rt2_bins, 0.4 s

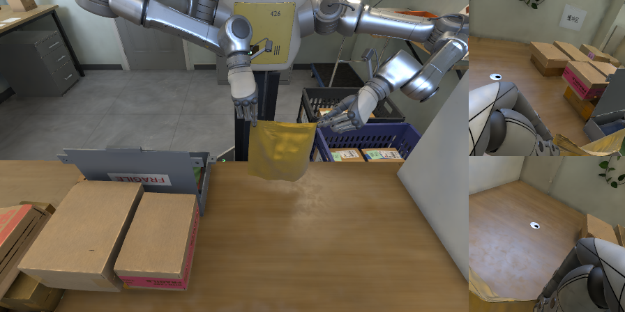R 528 -38 278, -1 17 -98, 100 3 0, 0, tips 17 43 136, 18 57 136, 7 49 68, -11 47 60. L 536 154 278, -20 -74 -64, -98 18 10, 0, tips 18 -46 135, 18 -57 136, 7 -48 68, -11 -46 60. Base. Camera 1099 -71 682, -72 -3 -69, -3 100 -1

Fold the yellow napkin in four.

0 129 132 128 128 127 126 255 128 128 128 128 128 128 128 128 128 128 128 128 130 135 128 170 111 124 255 128 128 128 128 128 128 128 128 128 128 128 128 128 128 128
